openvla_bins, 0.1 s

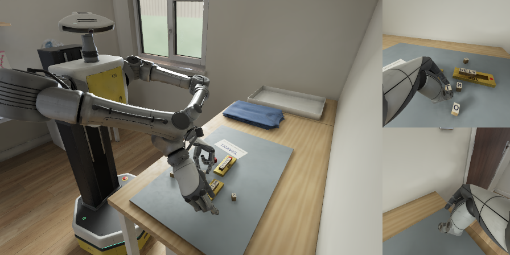R 63 213 592, 56 70 44, 6 50 -87, 26, tips 14 21 134, 16 80 136, 7 47 80, -11 44 71. L 54 181 873, -5 99 -9, -100 -5 3, 7, tips 16 -33 135, 17 -65 136, 7 -47 80, -11 -43 71. Base. Camera 622, 2 -87 -50

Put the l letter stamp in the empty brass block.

128 128 128 128 128 128 64 128 128 128 128 128 128 128 128 128 128 128 128 128 128 128 128 128 128 0 128 127 127 128 129 127 128 128 128 128 128 128 128 128 128
